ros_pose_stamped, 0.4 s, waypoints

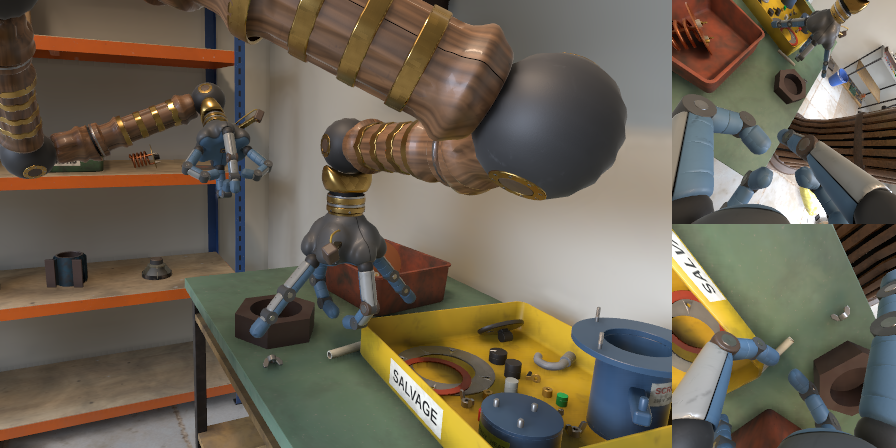R 493 -124 60, 0 0 -100, 3 100 0, 25, tips 0 -22 163, 146 0 157, 0 22 162, -146 0 158. L 499 290 219, -11 -76 -65, -10 -64 76, 14, tips 0 0 178, 34 0 132, 0 -34 132, -34 0 132. Base. Camera 16 -762 401, 57 79 -22, 82 -58 4
right_pose: {position: {x: 0.4926, y: -0.1238, z: 0.0602}, orientation: {x: -0.013, y: -1.000, z: 0.000, w: 0.002}}
right_gripper: {position: 0.0247}
right_thumb: {thumb_x: 0.0000, thumb_y: -0.0223, thumb_z: 0.1627}
right_index: {index_x: 0.1464, index_y: 0.0000, index_z: 0.1572}
right_middle: {middle_x: -0.0001, middle_y: 0.0220, middle_z: 0.1623}
right_ring: {ring_x: -0.1458, ring_y: 0.0001, ring_z: 0.1578}
left_pose: {position: {x: 0.4986, y: 0.2904, z: 0.2191}, orientation: {x: 0.905, y: -0.066, z: -0.028, w: 0.419}}
left_gripper: {position: 0.0145}
left_thumb: {thumb_x: 0.0000, thumb_y: 0.0000, thumb_z: 0.1785}
left_index: {index_x: 0.0341, index_y: -0.0002, index_z: 0.1323}
left_middle: {middle_x: 0.0000, middle_y: -0.0341, middle_z: 0.1318}
left_ring: {ring_x: -0.0340, ring_y: -0.0001, ring_z: 0.1323}
base: {forward: 0.0000, left: 0.0000, turn_left: 0.000}

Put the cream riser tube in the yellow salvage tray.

right_pose: {position: {x: 0.4943, y: -0.1244, z: -0.0011}, orientation: {x: -0.018, y: -1.000, z: 0.000, w: 0.001}}
right_thumb: {thumb_x: 0.0000, thumb_y: -0.0222, thumb_z: 0.1628}
right_index: {index_x: 0.1466, index_y: 0.0000, index_z: 0.1576}
right_middle: {middle_x: -0.0001, middle_y: 0.0222, middle_z: 0.1623}
right_ring: {ring_x: -0.1467, ring_y: 0.0001, ring_z: 0.1574}
left_pose: {position: {x: 0.4987, y: 0.2905, z: 0.2190}, orientation: {x: 0.905, y: -0.066, z: -0.028, w: 0.420}}
left_gripper: {position: 0.0140}
left_thumb: {thumb_x: 0.0000, thumb_y: -0.0008, thumb_z: 0.1784}
left_index: {index_x: 0.0342, index_y: -0.0002, index_z: 0.1323}
left_middle: {middle_x: 0.0001, middle_y: -0.0340, middle_z: 0.1316}
left_ring: {ring_x: -0.0339, ring_y: -0.0003, ring_z: 0.1326}
